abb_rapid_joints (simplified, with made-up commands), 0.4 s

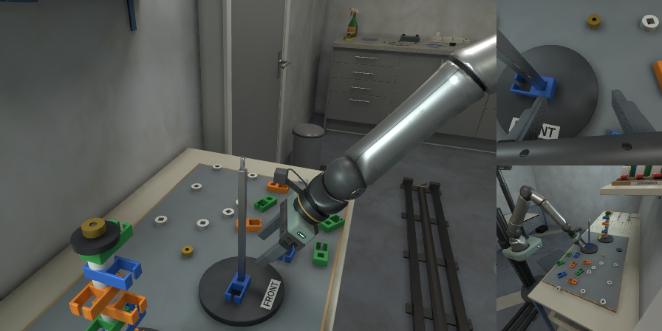R joints -24 32 -8 110 -33 -1 38, 640 180 80, 62 15 -77, 23 -97 0, 76. Torso joints 513. Base. Camera 496 734 566, 27 -84 -46, -95 -32 2
MoveAbsJ [-24.1,31.5,-7.9,110.0,-32.6,-1.2,38.1], v10, fine, tool0;
g_MoveTo 76.1;
Set_torso [513.1];
Set_base [0.0,0.0,0.0];

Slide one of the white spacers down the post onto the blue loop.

MoveAbsJ [9.4,34.3,23.2,107.5,-44.9,2.7,26.9], v400, fine, tool0;
Set_base [0.0,-0.2,0.0];
